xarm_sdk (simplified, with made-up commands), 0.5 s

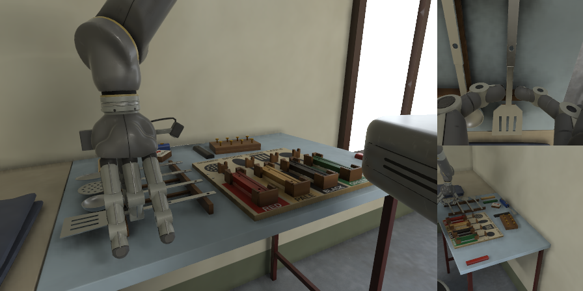R 232 516 26, -5 -2 -100, -91 -41 5, 13, tips 0 -20 157, 30 125 157, 0 17 160, -30 122 160. Camera -166 371 248, 97 -2 -26, -3 -100 -2
arm.set_servo_cartesian([231.9, 515.8, 25.6, 177.2, 0.1, -66.1])
arm.set_gripper_position(75)
arm.move_thumb(0.0, -19.7, 157.5)
arm.move_index(30.3, 124.6, 156.9)
arm.move_middle(0.0, 17.0, 160.0)
arm.move_ring(-30.3, 121.5, 159.8)

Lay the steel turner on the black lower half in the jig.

arm.set_servo_cartesian([231.9, 516.0, 25.6, 177.2, 0.1, -66.1])
arm.set_gripper_position(0)
arm.move_thumb(0.0, -12.8, 157.5)
arm.move_index(30.3, 124.9, 156.6)
arm.move_middle(0.0, 8.3, 160.1)
arm.move_ring(-30.3, 124.5, 156.8)
